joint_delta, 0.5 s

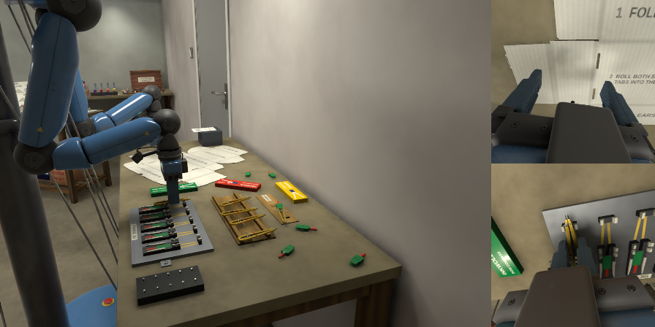R joints 12 -28 133 0 -106 2, 258 -253 39, 0 0 -100, -24 -97 0, 17. L joints 13 -2 116 0 -114 -13, 400 287 57, 0 0 -100, 0 -100 0, 94. Torso joints 686. Base. Camera -60 -1129 441, 52 80 -31, 83 -55 -2

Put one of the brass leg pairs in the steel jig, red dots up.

R499498488500514501511 B500500500
